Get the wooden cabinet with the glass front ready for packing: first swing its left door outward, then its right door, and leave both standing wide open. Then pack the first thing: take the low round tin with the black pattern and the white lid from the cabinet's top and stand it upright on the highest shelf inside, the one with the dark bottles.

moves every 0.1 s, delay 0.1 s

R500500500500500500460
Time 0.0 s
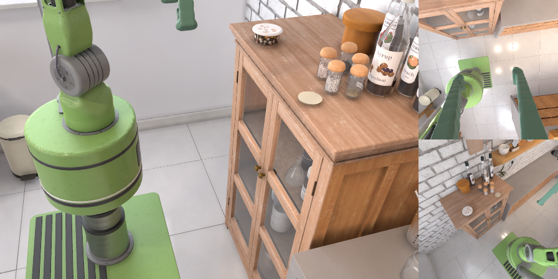C539 R482582458500600500527500404140e406536505

R505507502500499499460
R513517504500497499460
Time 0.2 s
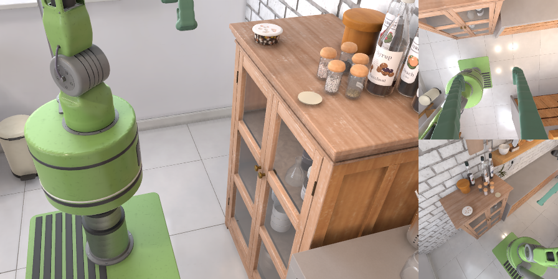C539 R483583458501600500528500404140e406536505

R522527508500494498500
R529537511500492496460
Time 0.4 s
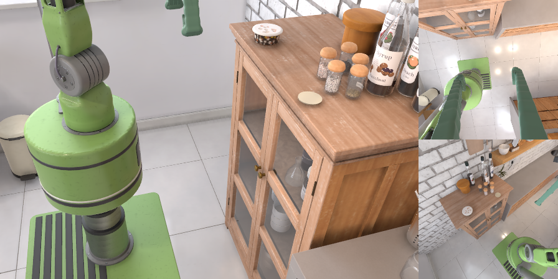C539 R488589460502600500532499405129e407536505

R531542513500491495460
R530543514500491494460
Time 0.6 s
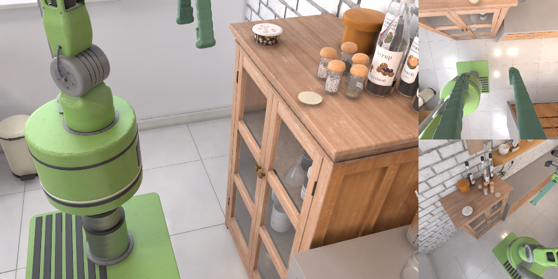C539 R495598462505600500538498408111e407536505

R530544515500491494460
R529545516499491493460
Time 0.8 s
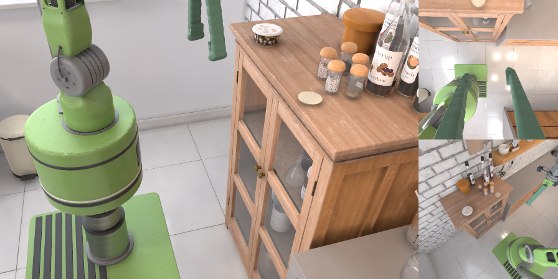C539 R501608465508600500544496410095e407536505

R527545517499491492460
R525545518499491492460
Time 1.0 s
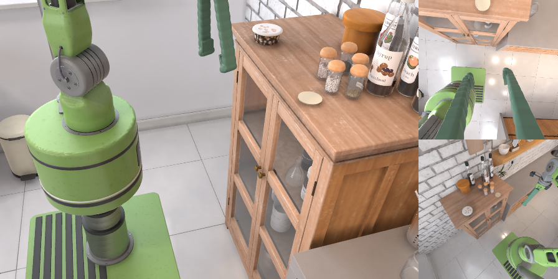C539 R507618469513599499550493414077e407536505

R524546519499491491466
R523546520499491490500
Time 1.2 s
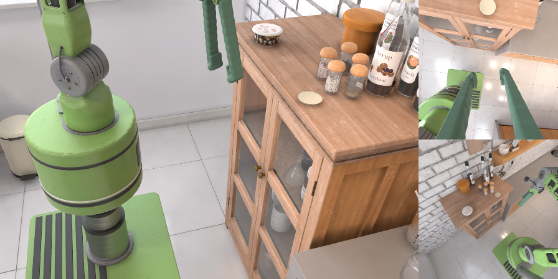C539 R513628473518598499555489417059e407536504

R520546521498491490500
R518546522497491489500
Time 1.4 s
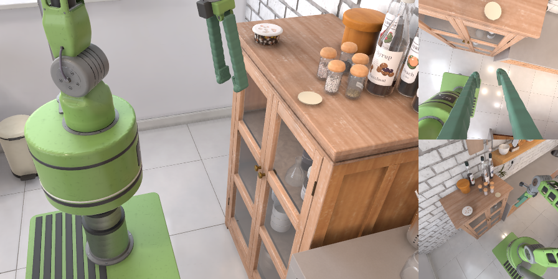C539 R517639478525597499560484421043e407536505

R518547523497491488500
R517546524498491488500
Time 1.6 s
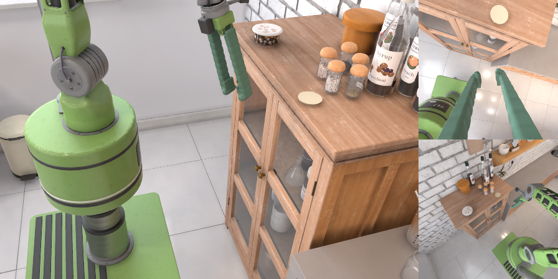C539 R522649483532595498563477426043e407536504

R516546524498491489500
R516547524497492489500
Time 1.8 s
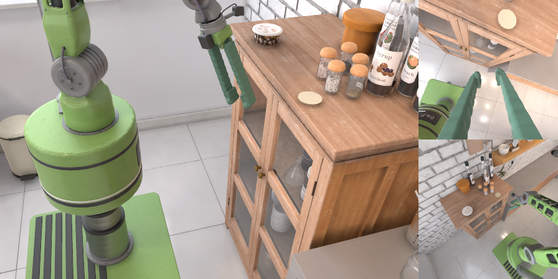C539 R525659488540592499566471431043e410536504

R516547524496492489500
R517546525496492490500
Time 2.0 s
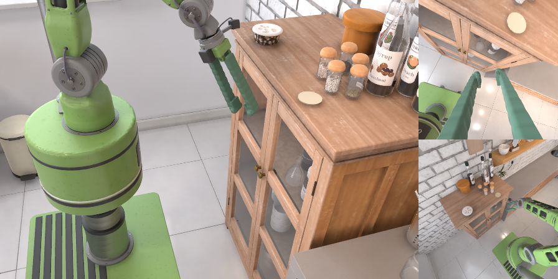C539 R529670493546589498568463436043e415537504

R518545526496493490500
R518545527495493491500
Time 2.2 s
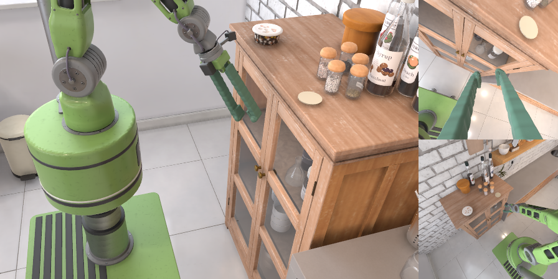C539 R533680498552585498568457441043e425538503

R517545528494494491500
R517544529493495491500
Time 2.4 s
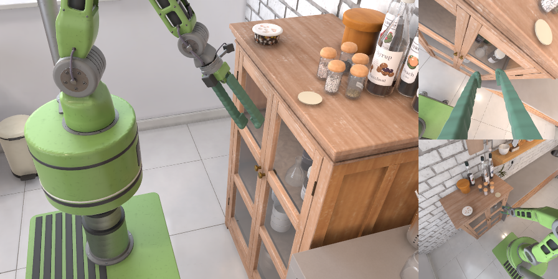C539 R536687502556583497568452445043e431539504

R516544529493494491500
R514545528493494490500
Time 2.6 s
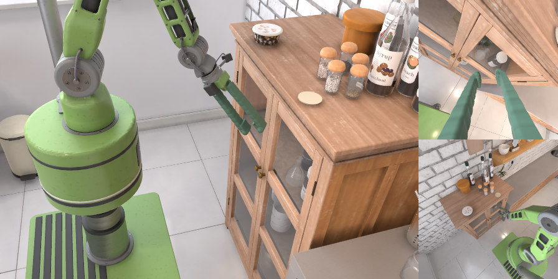C539 R540700510563578494567443452043e452546510

R511545527492495489500
R507545526492495489500
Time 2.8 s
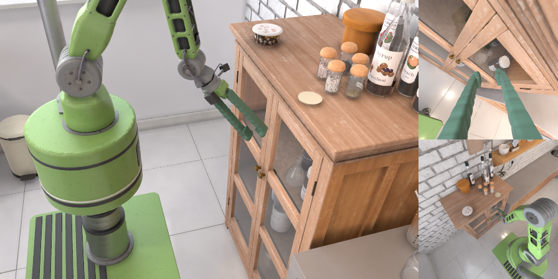C539 R543710515569572491564435459043e466556518

R502543524493495489500
R498541521493495488500
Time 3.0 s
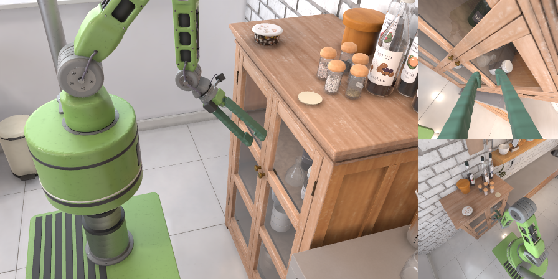C539 R544719521574566490560428465043e478568528

R496540520493495487500
R495540519494495487500
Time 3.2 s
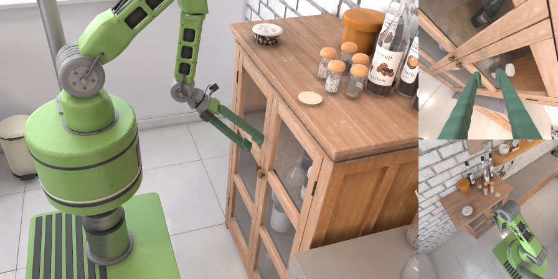C539 R543726524579560489555422470043e484576534

R494539518494495487500
R492538517494495487500
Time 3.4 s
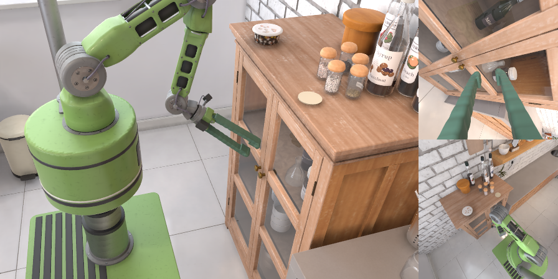C539 R542737529586550489547415477043e493602550

R491539518494495486500
R491540517494495486500
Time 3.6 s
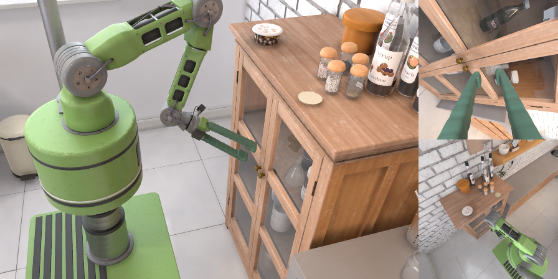C539 R540743532590543490541411482043e494612555

R491540516494495485500
R491541517494494485500
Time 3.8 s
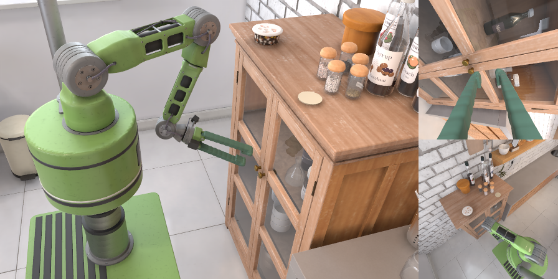C539 R539752536594533492531406488043e493632564

R493542517494492485500
R497541516495492485500
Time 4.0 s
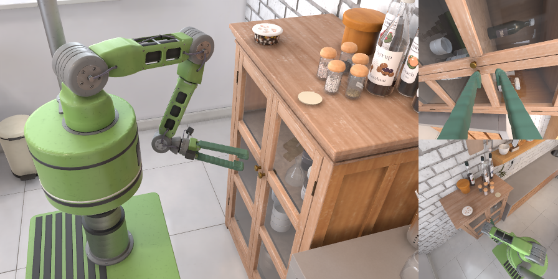C539 R537761540598521495520402494043e488652569

R503533513497492489500
R511523510498491494500
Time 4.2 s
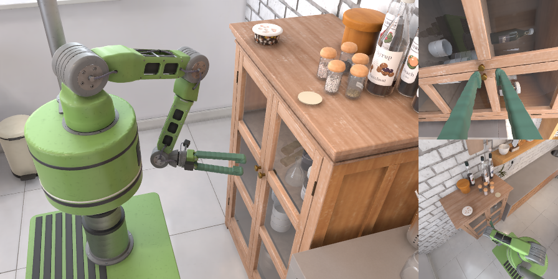C539 R537771544600507501507400499043e483676567

R520513506499491498500
R526506503499491500500
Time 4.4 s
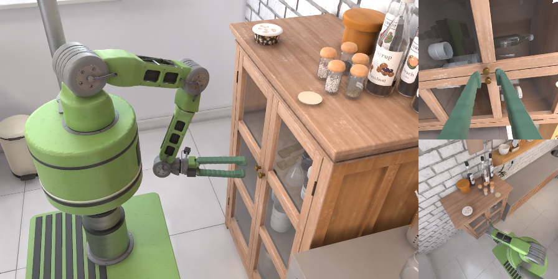C539 R540774545600505505505400500043e484679563

R523501501500492501500
R517499499500494502500
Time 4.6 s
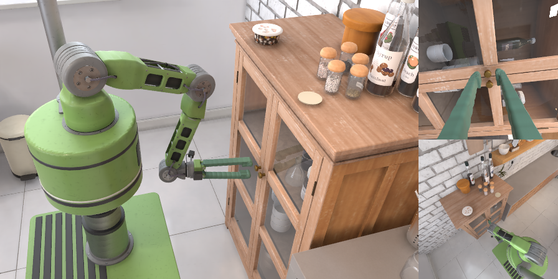C539 R546775546599504512504400501043e492680551

R509498499
hold
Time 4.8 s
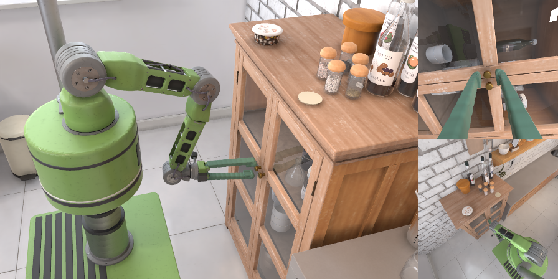C539 R549774545599505515505400501043e495678547

R501500500500499500500
hold
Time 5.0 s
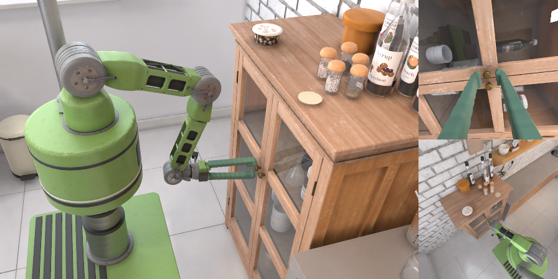C539 R549774545599506515505400501043e495678547

hold
hold
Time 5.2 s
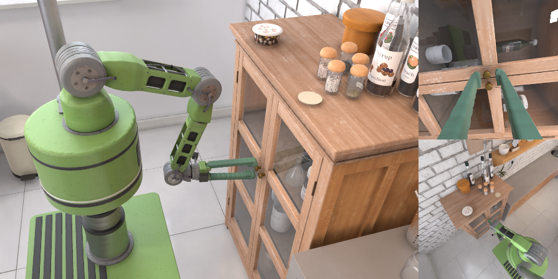C539 R549774545599505515505400501043e495678546

hold
R505502501500498500500
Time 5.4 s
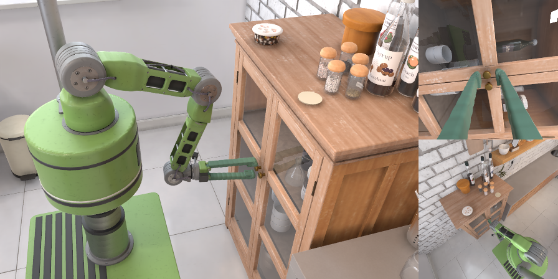C539 R549774545599505515505400501043e495678546

R511505503500496500472
R511505502500495500500
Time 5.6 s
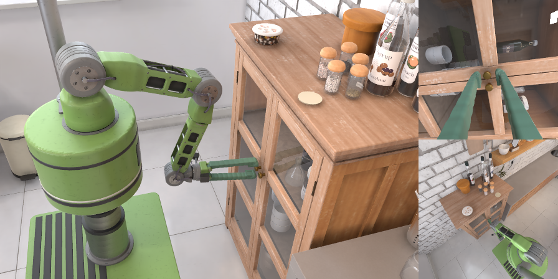C539 R551775546598505518505400501043e497679542

R508503502500495500500
hold
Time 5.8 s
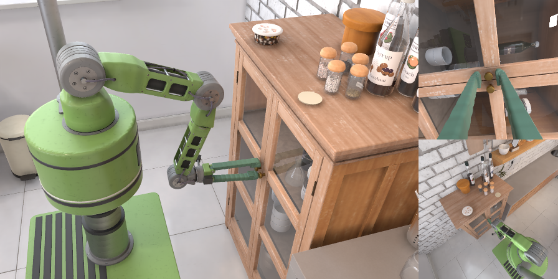C539 R553776546598505521505400501042e498679538

hold
hold
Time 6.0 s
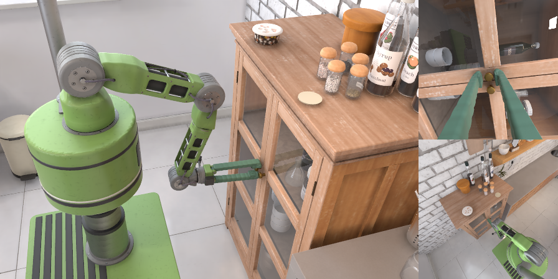C539 R553776546597505522505400501027e499679537

R500500499500500500473
hold
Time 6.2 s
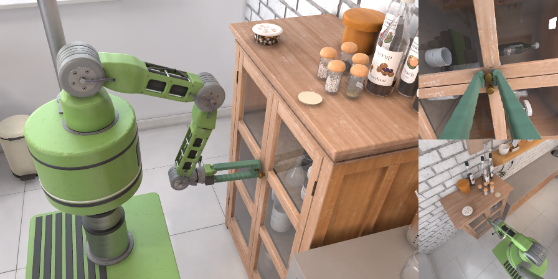C539 R554775546597505522504400501023e499679537

hold
R499502499
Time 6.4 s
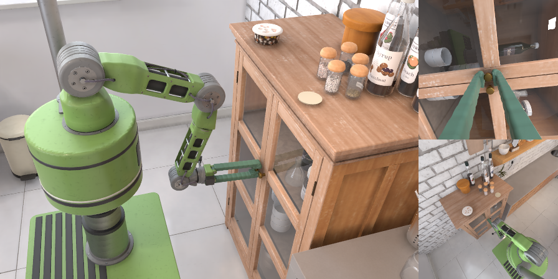C539 R554775546597504522504400501022e499679537

R498502499500501501500
R495502498500503501500
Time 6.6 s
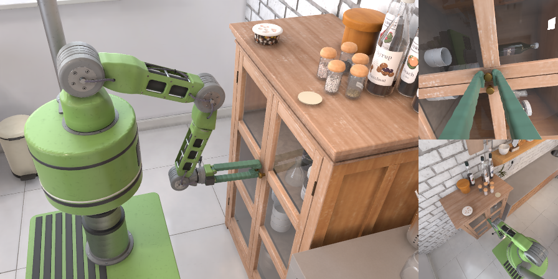C539 R554775546597504522504400501022e498680537

R489502497500506502500
R478503495500509502500
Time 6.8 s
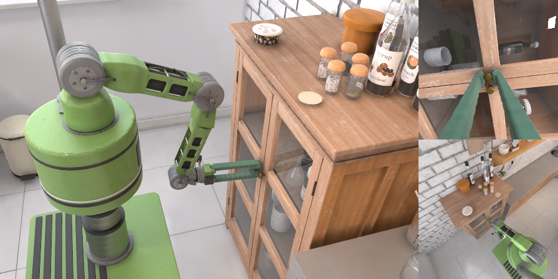C539 R552775546598504518504400501022e496680542

R468503494500511501500
R458503495499510501500
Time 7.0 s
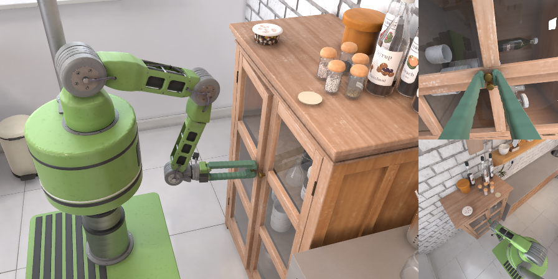C539 R546775545600504509504400500022e490681554

R453503496499509501500
R455502499499506501500
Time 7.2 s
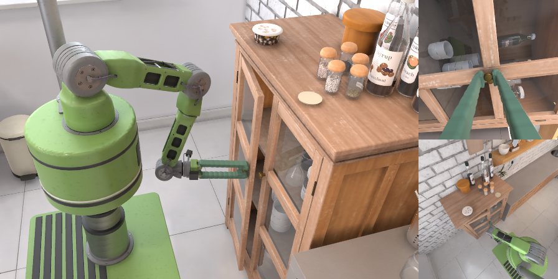C539 R536775544600505501505400500022e480682567

R461502501499504501518
R473502502500503501500
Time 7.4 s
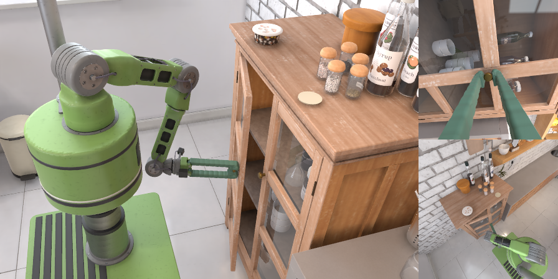C539 R527775544600505497505400500022e470683576

R482502501500502501500
R491502501
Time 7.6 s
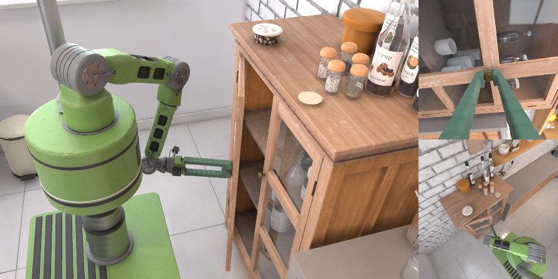C539 R524776545600505495505400499023e466684579

hold
hold
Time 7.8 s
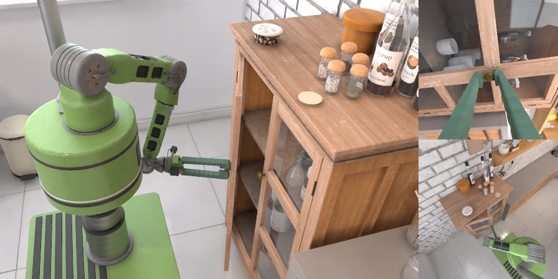C539 R522776545600505495505400499040e463684581

hold
hold
hold
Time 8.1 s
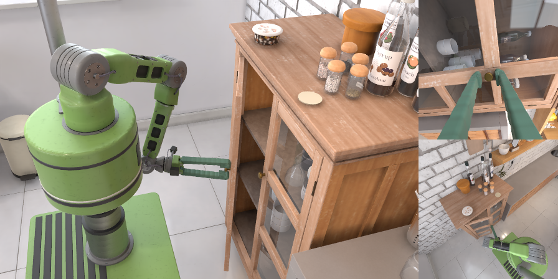C539 R522776545600506495506400500040e463684581

R493500497
R487499493500501500500
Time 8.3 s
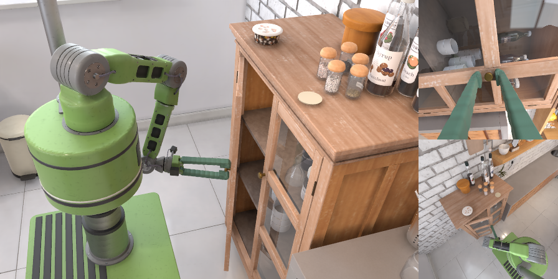C539 R522776545600506495506400499040e463684581

R489499487499502500500
R496500481499502500474
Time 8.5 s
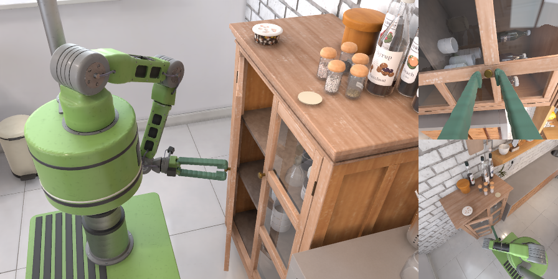C539 R518776542600506494506400500040e460685583

R505501476500501501500
R512502476499500503500
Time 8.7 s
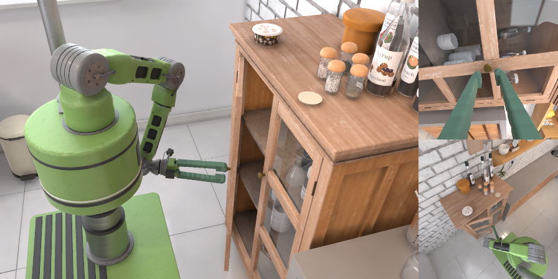C539 R518776538600506493506400500040e462686582

R521504480499499506500
R529505485499496508500
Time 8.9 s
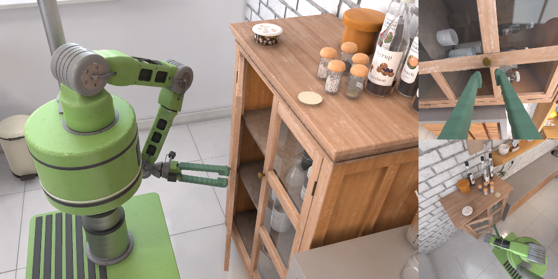C539 R522777533599509493509400501040e470686575

R532504492499492509500
R532503499499489510500
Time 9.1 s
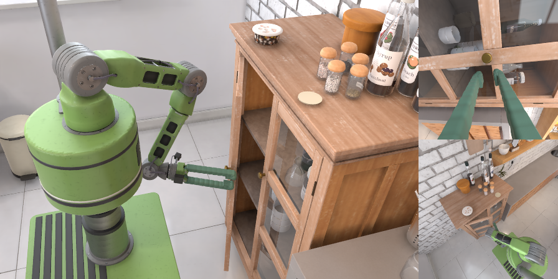C539 R529778530599516496516401502027e482682564

R529501504499486511500
R525499507500483510500
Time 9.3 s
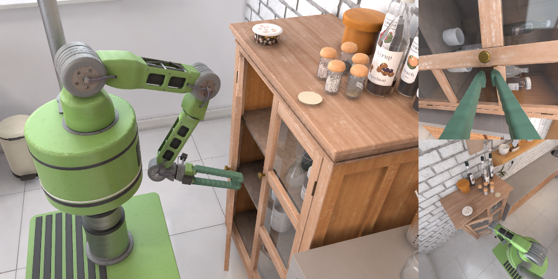C539 R537778530597525507525403505014e500672542

R520497509500482509500
R516496512500482509500
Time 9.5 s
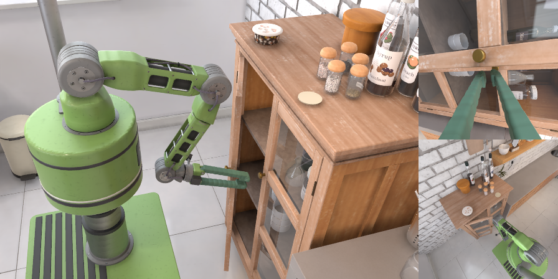C539 R542777531593531518530405508014e507665526

R512496514500481509500
R508496514500481508500
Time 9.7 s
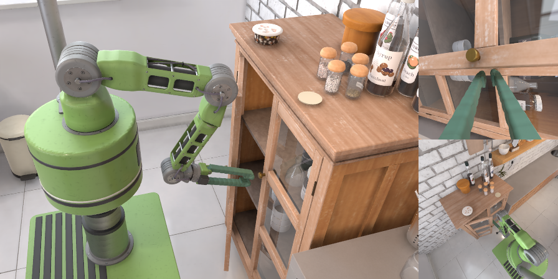C539 R545776534588537530535407512014e510657513

R504496515499481508500
R500497517499481509500
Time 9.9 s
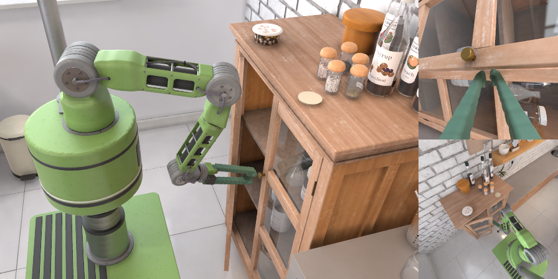C539 R546776537581542541538409518014e511650503

R494497516498483509500
R488498513497485509500
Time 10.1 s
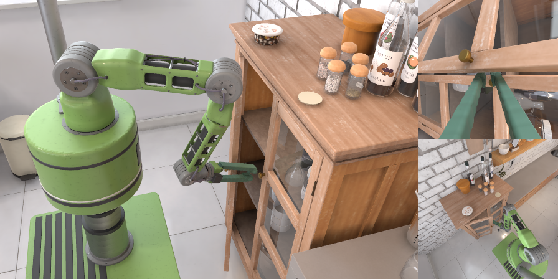C539 R545775541573547550541412524014e511643498

R479499509497489509500
R470499504496494509500
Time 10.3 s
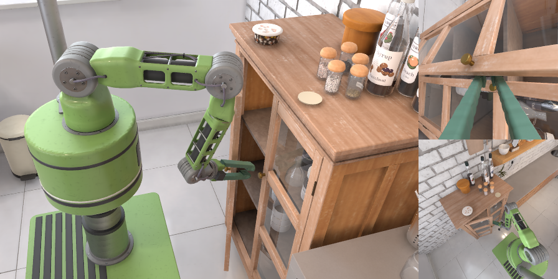C539 R541774543565553554544415529014e511637496

R460500502495497509500
R455500503494499509500
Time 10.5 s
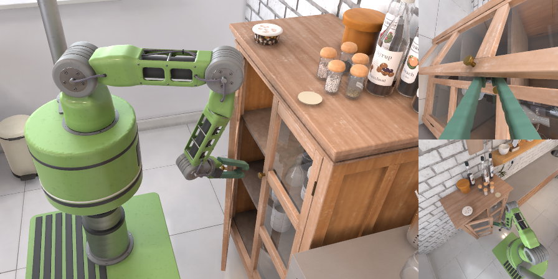C539 R532774543560559554549420533014e511633497

R451500505493501510500
R448500508492502511500
